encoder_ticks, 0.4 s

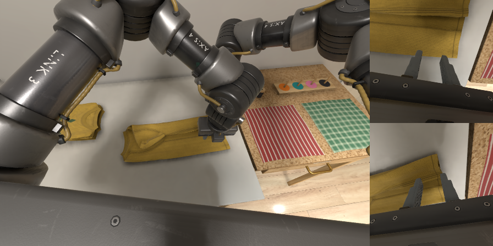R joints 102 3 -123 81 -63 22 -26, 545 -85 88, -11 -3 -99, 24 -97 0, 36. L joints 108 -17 -115 107 -64 0 40, 399 -59 106, 19 3 -98, 14 -99 0, 37. Torso joints 706. Base. Head 6 57. Camera 120 7 608, 54 6 -84, 10 -99 0
3207,2084,649,2967,1336,2301,1753,36,3279,1854,743,3270,1324,2045,2509,37,706,0,0,2048,2116,2697

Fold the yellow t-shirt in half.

3189,2078,642,2954,1344,2290,1749,36,3225,1794,738,3150,1299,2054,2501,37,707,0,0,2048,2116,2697
